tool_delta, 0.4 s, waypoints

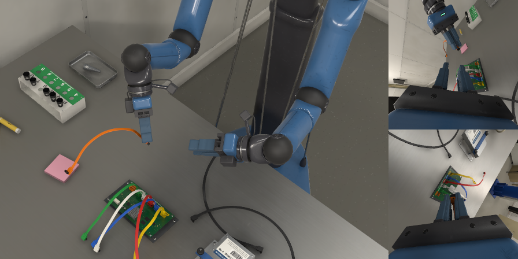R -79 1362 1100, 13 84 -52, 10 -54 -84, 13. L 56 1315 1030, -91 33 26, 39 88 26, 25. Camera 1589, 3 77 64, 100 -4 0

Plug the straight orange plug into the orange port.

R478477541528460427487 L486500489502462416500
